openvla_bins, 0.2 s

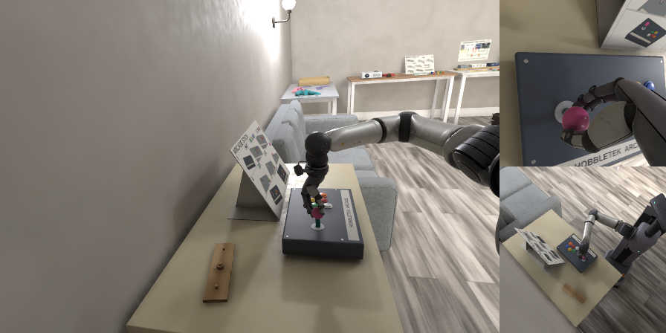R 195 133 824, 30 94 -15, -31 25 92, 27, tips 12 18 104, 20 56 105, 5 57 104, -8 35 48. Base. Camera 553, -9 -92 -37

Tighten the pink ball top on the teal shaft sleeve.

129 128 128 135 207 160 37 128 128 128 128 128 128 128 128 128 128 128 128 128 128 128
